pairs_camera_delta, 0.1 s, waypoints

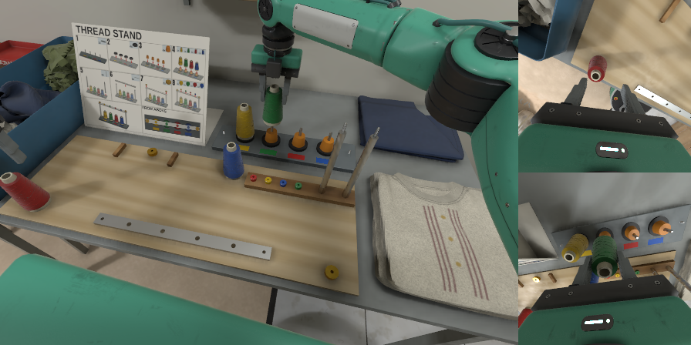R 39 -198 642, -2 65 76, 97 18 -13, 46. L -527 -29 494, -2 64 77, 99 -9 10, 66. Base. Head 15 50. Camera 537, 1 -64 -77

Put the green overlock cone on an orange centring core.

R: position x=+0 y=-1 z=-1 rotation rx=+0.3 ry=+0.4 rz=+0.1 grip=-10 | L: position x=-21 y=+14 z=+2 rotation rx=+0.1 ry=-0.4 rz=-0.2 | base forward=+0 left=-1 turn_left=+0.0 | head pan=-0.1 tilt=-0.1
